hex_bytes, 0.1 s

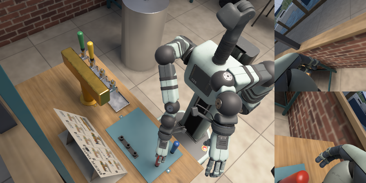R 192 1070 386, 0 100 1, -23 1 -97, 44, tips 12 11 104, 20 68 105, 5 68 105, -9 34 55. L 272 695 244, -1 100 0, 8 0 100, 81, tips 13 10 103, 18 -89 104, 3 -89 105, -11 -90 102. Base. Camera 1237, 5 81 58, 100 -7 0

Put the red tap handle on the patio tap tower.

7FF8008097FE8097F374D800800800800800800800800800800800800800800800800800800000800800800800800800800800800800800800800800800
